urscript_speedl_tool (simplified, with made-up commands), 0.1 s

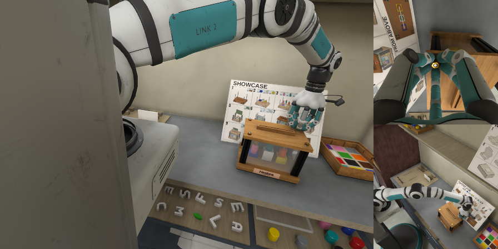R 480 307 629, 0 100 0, -94 0 -34, 18, tips 0 -17 146, 16 -5 146, 10 14 146, -10 14 146, -17 -5 146. Base. Camera 486, 3 46 89, 100 -6 0

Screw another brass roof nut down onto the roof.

speedl(in_tool([0.006, 0.003, 0.002, -0.01, 0.00, 0.79]), a=5)
rq_move(238)
set_thumb([0.000, 0.012, 0.000])
set_index([-0.009, 0.002, 0.001])
set_middle([0.000, 0.000, 0.000])
set_ring([0.012, -0.009, 0.002])
set_little([0.000, 0.000, 0.000])
set_base([0.000, 0.000, 0.00])
